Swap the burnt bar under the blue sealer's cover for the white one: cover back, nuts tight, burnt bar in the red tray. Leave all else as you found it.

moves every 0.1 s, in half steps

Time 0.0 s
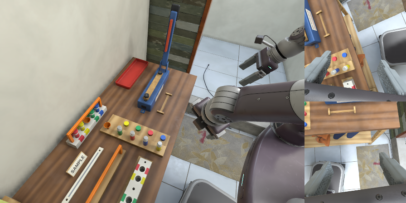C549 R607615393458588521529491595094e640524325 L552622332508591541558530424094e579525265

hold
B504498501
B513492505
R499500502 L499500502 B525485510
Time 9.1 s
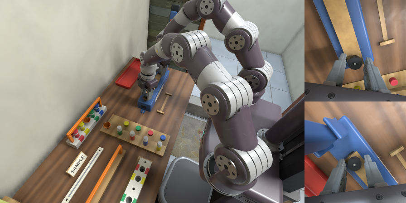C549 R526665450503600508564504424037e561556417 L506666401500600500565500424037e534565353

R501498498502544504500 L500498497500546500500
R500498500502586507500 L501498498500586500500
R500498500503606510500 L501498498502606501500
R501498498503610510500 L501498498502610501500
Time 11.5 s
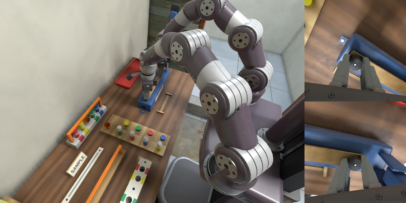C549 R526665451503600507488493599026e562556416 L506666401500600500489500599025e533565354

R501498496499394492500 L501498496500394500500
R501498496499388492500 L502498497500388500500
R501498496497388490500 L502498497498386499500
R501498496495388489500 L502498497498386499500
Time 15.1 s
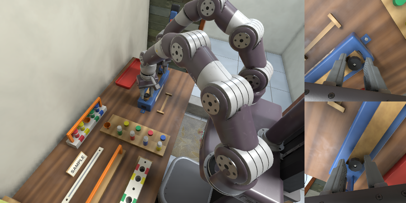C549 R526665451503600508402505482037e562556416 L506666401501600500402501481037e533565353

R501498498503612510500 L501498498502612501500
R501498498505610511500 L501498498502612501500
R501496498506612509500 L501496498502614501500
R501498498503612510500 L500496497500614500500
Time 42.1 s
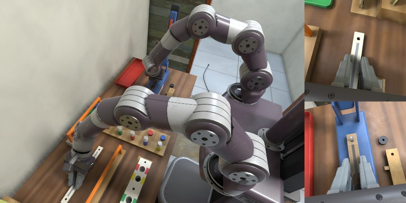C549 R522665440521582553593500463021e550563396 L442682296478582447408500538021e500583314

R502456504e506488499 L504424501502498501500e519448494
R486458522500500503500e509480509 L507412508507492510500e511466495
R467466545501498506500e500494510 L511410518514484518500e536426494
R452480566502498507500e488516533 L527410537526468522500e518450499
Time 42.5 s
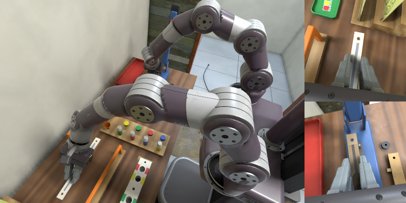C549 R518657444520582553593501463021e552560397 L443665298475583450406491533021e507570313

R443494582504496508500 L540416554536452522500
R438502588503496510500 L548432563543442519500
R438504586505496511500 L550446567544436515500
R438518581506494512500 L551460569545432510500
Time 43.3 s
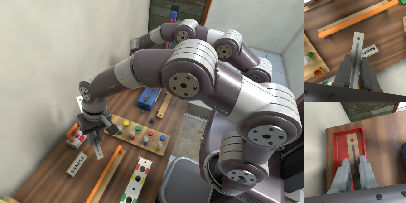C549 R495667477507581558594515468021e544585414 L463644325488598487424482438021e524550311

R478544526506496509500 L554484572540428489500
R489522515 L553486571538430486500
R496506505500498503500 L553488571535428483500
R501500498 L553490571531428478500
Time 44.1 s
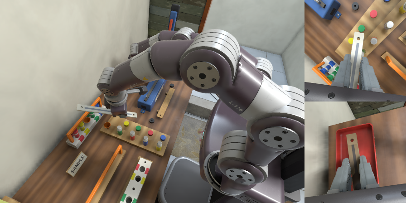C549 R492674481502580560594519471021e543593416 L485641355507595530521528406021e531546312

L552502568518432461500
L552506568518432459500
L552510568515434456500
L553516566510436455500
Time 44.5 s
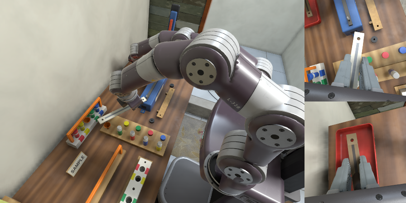C549 R492674481502580560594519471021e543593416 L495643370515588546570523432021e532547315

L550522561506440455500
L539530546503454462500
L525534530500470473500
L514524515499484484500
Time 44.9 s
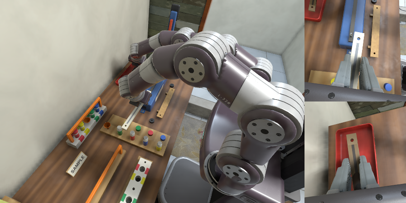C549 R492674481502580560594519471021e543593416 L503649380521582553592502460021e530551321

Le493500510
hold
hold
hold
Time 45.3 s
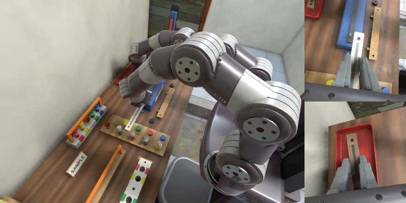C549 R492674481502580560594519471021e543593416 L504650381522582553593500463021e529552321

hold
hold
R501496496
hold
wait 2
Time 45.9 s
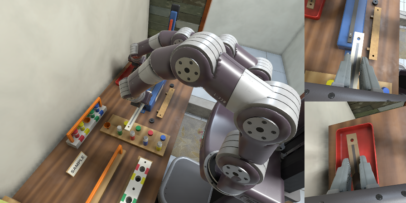C549 R492674480502580560594519471021e543592416 L504650381522582553593500463021e529552321

R503516500 Le505506496
R503534502
R503538502
R500528500502500501512
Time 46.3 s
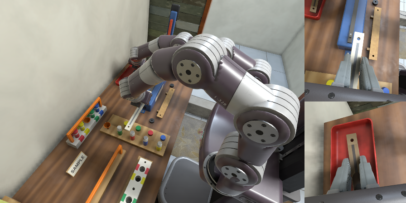C549 R492680481502580560594519470021e543598416 L504650381522582553593500463021e530553321

R502518497
hold
hold
R501496498
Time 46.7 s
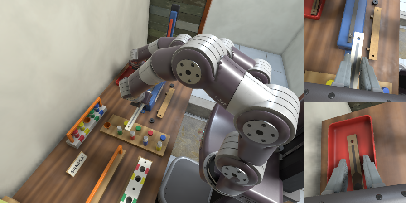C549 R492682481502580560593520471033e542600416 L504650381522582553593500463021e530553321

R501482498
R504462498
R509438491
R517422480499500502500
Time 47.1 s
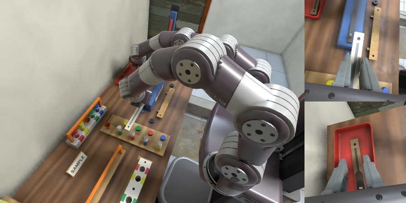C549 R492675480502580560594520471033e543593415 L504650381522582553593500463021e530553321

R526414467497502500500
R536414454496506499509
R546426440494510501500
R556442430492514501500
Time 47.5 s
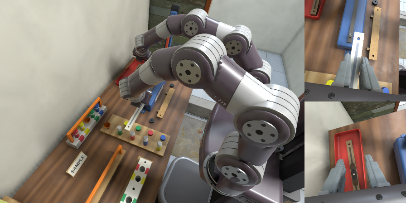C549 R500657469503582558592521466042e549572410 L504650381522582553593500463021e530553321

R565462421489518502500
R570476417489520502500 L502498501
R575488418489520502500 L507500520
R581496423490520500500 L514502542
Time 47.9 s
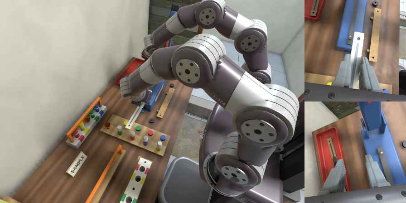C549 R515652452508585551586520453042e556557402 L505651383522582553593499463021e530553322

R592502436490520500500 L522504565
R599506449490518500500 L526504583
R603512464491516499500 L529506593502498501500
R604518479491516499500 L531506597
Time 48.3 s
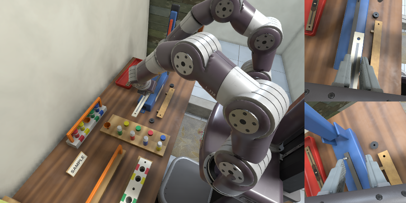C549 R532654443512588546580518444042e566549398 L509652399522582553593500463021e531557332

R603524501493516500500 L530506598
R598528525493516500500 L530506598
R583532549494514498500 L530506598
R569534565496514499500 L530506598
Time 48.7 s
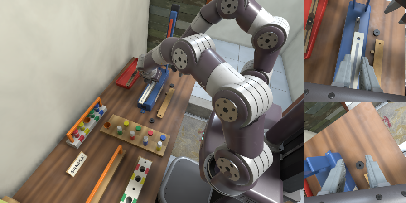C549 R554661450517590539573515434042e573549403 L516654422521582553593500463021e533563344

R557534574496512499500 L527510592
R547530574496512499500 L524512579
R537524562498510499500 L517518552
R525516543 L510520524
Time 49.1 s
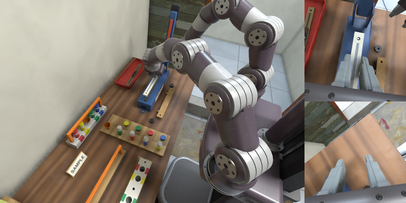C549 R563667464520592535568513428042e575554416 L520659437521582553593500463021e535572354

R513506522 L504512505
L501502498
R500496500500502500500
hold
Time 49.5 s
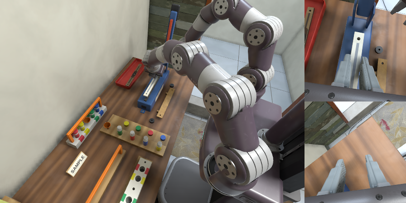C549 R564668466521591535567513427042e576556418 L521660438521582554593500464021e535574355

hold
hold
hold
R501498496 L501498496
L499498494
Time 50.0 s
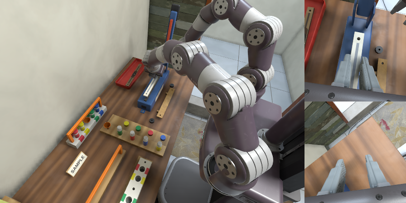C549 R564668466521591535567513427042e576556418 L521660438521582554593500463021e535574355

hold
hold
hold
L504500501
L506504505
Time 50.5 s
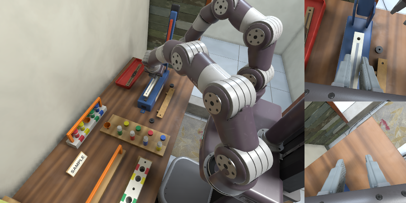C549 R564668466521591535567513427042e576556418 L521660438521582554593500464021e535574355

L505506504500502500500
L503508500
L501508498500500500500
L502510497
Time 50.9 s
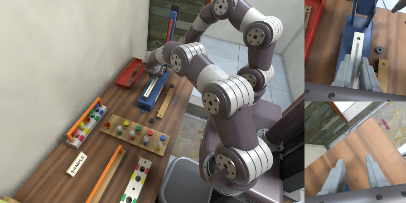C549 R564668466521591535567513427042e576556418 L521662438521582553593500463021e535576356

L502506497
hold
hold
L501506496500498500500
L501514496500496500500
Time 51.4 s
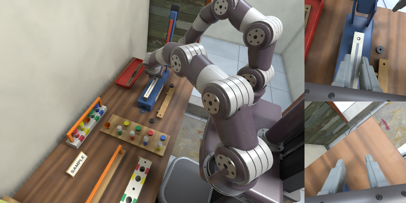C549 R564668466521591535567513427042e576556418 L521663438521582553593500463021e535576356

L501514498500500500500
L498508499500504500500
L500510497
L500512497500500500500
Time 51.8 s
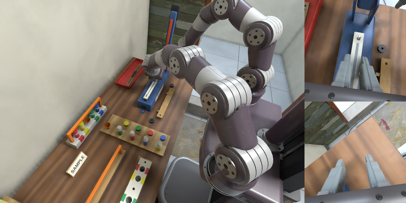C549 R564668466521591535567513427042e576556418 L521666438521582553593500463021e535579357

L502510497
hold
hold
hold
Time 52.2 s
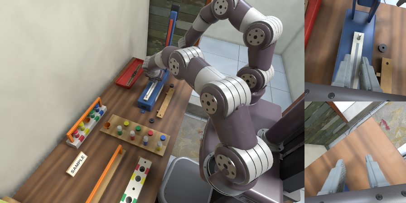C549 R564668466521591535567513427042e576556418 L521668438521582553593500463021e535580357

L500498497500500500514
hold
hold
hold
L501496498
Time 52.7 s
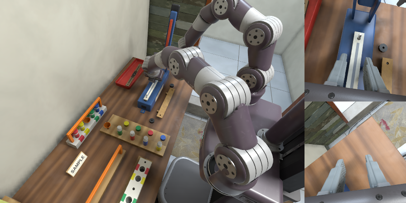C549 R564668466521591535567513427042e576556418 L521668438521582553593500463035e534580357

L501484498
L506472495500500500512
L521466481
L542470463
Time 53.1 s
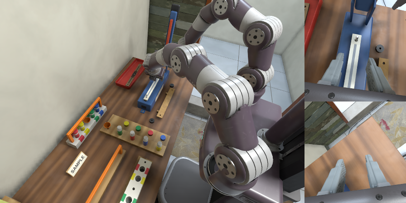C549 R564668466521591535567513427042e576556418 L523664437521582553593500463047e536575356

L561482448
L573500437
L570522437
L558542448
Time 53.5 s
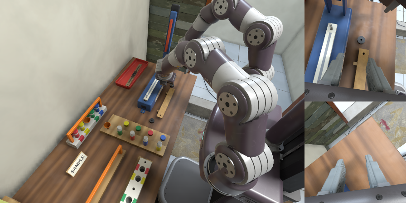C549 R564668466521591535567513427042e576556418 L535662427521582554593500463047e544567349

R500498497 L536550467
L516546485
L505528494
hold
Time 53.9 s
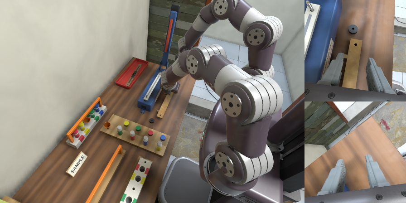C549 R564668466521591535567513427042e576556418 L541672421522582553593500463047e545572349

hold
hold
L501512498
L498528499
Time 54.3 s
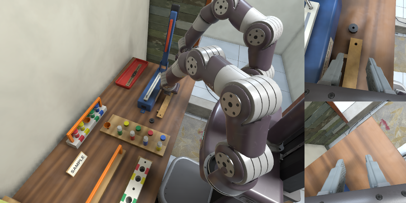C549 R564668466521591535567513427042e576556418 L541674421522582553593500463047e545573349

L498540499502500501500
L500544497
L502536497
L501524498
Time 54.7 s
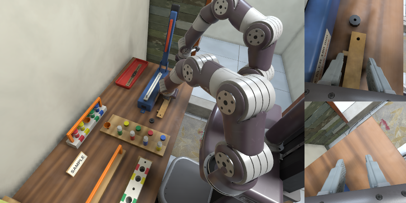C549 R564668466521591535567513427042e576556418 L541683421521582553593500463047e545580350

L500510500
hold
L500498497
L500498497500500500460
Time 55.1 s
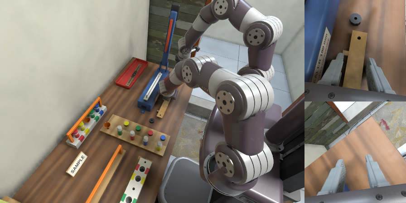C549 R564668466521591535567513427042e576556418 L541684421521582553593500463047e544582351

L500498497500500500460
L502498497500500500460
L502498497500500500490
L501498498500500500490
L501498498500500500490
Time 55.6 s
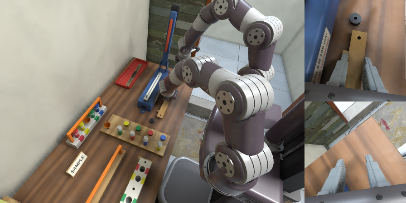C549 R564668466521591535567513427042e576556418 L541684421521582553593500463031e544582351

hold
hold
hold
L500498497
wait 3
L501476498
L501452498
L501428498
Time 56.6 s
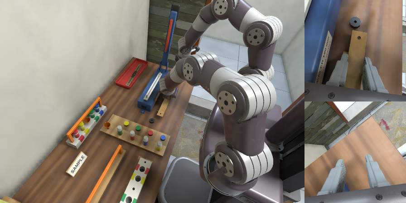C549 R564668466521591535567513427042e576556418 L541681421521582553593500463031e545578350

L498412499
L486408509
L471418523
L449446539
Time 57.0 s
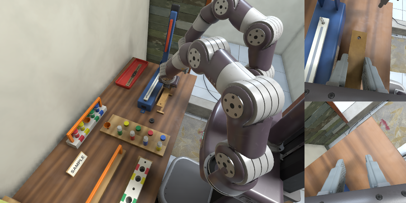C549 R564668466521591535567513427042e576556418 L538662424521582553593500463031e544565348

L431476554
L429494557
L436502550502498501500
L458512534
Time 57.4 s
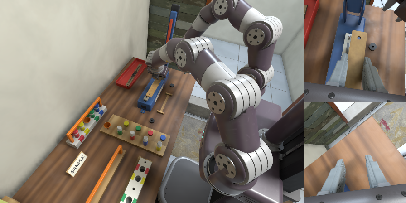C549 R564668466521591535567513427042e576556418 L525659434522582552593499462031e537571355

L478518516
L495512504
L500502500
hold
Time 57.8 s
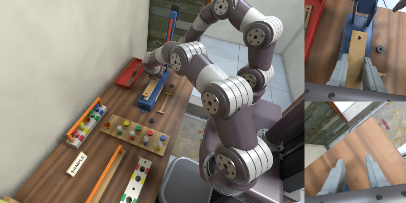C549 R564668466521591535567513427042e576556418 L521662438521582553593500463031e535575356

hold
L503500500
L506500502
L504502501
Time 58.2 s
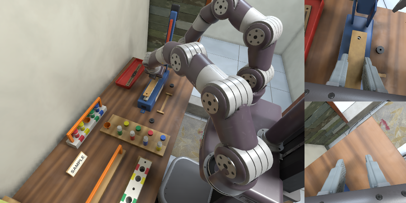C549 R564668466521591535567513427042e576556418 L521663439521582553593500463031e535576357

L503506500
L501510498
L500510497
L500506497
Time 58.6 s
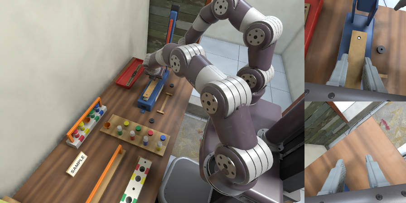C549 R564668466521591535567513427042e576556418 L521665439521582553593500463031e535577357

hold
hold
hold
L502506497500498500500
L504514495500496500500
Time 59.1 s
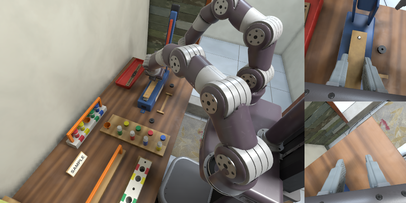C549 R564668466521591535567513427042e576556418 L521666439521582553593500463031e535578357

L502514497500500500500
L500508497501504498500
L500504497501502498500
L501504498500498500500
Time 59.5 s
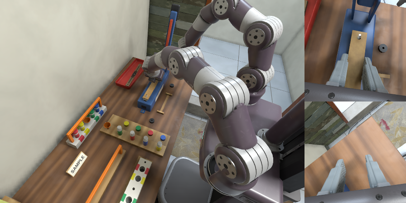C549 R564668466521591535567513427042e576556418 L521669439522582553593500462031e534580358

hold
hold
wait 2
L501500496500500500514
hold
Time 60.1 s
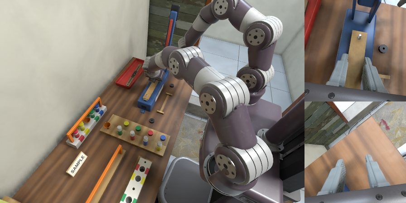C549 R564668466521591535567513427042e576556418 L521669439521582554593500463036e534580358

hold
hold
L501494498
L501482498
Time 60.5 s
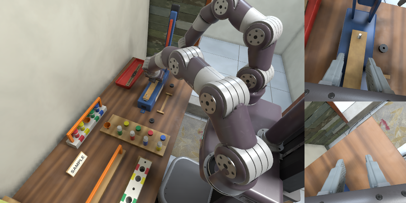C549 R564668466521591535567513427042e576556418 L521669439521582553593500463045e535580358

L502466494500500500497
L500452480498502503500
L497446460492506507500
L495464429487510511500
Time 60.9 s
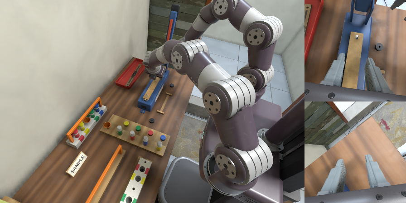C549 R564668466521591535567513427042e576556418 L521660435520583551592502461042e536571355

R498498496 L492488405485514514500
R487500483495500504500 L490502391481516516500
R475504467489500509500 L490506389481516516500e504462461
R463508448482500511500 L491508390479516515500e506470458
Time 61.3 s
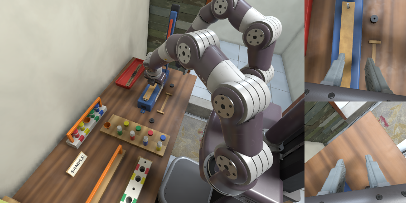C549 R562668464519593532567512427042e575555417 L519659417516590541588506453042e537561346

R453510436477500515500e490496497 L490506391479516515500e506468462
R448512432474500518500 L490506391479516515500
R448516435475500517500 L490510391478518513500
R462524450481498513500 L490522399475520514500
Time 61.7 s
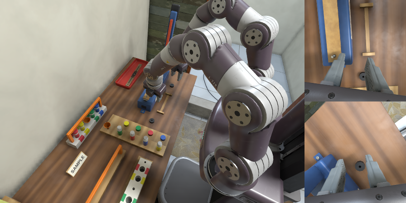C549 R552671451508598516566507425042e571554416 L517660394510596527581508442042e538554338

R478526469489500509500 L490534409475520514500
R491516486494500505500 L494548434473520513500
L496558455475520511500
R501500498 L497556473480516510500
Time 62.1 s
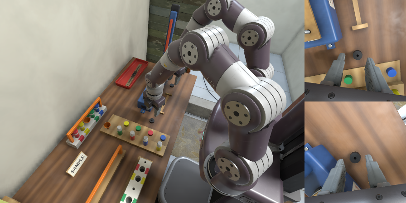C549 R548676445503600508566504425042e569556418 L515670378503600507570503428042e536556340

L499544484485510507500
L500522493492506504500
L501506496
hold
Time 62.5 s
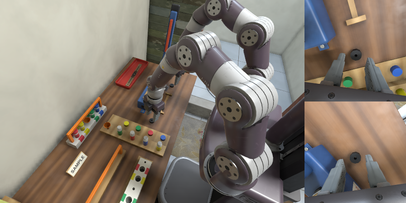C549 R548676445503600508566504425042e569557418 L515676376500600500566500425042e536561343

hold
R498518496 L502520497
R497538498 L501538496
R498544499 L501542496
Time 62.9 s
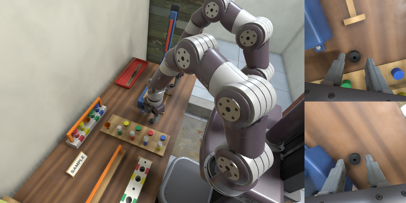C549 R547680445503600508566504425042e567560419 L515681375500600500566500425042e535564345

R500534497 L501534498
R502518497 L501520498
hold
hold
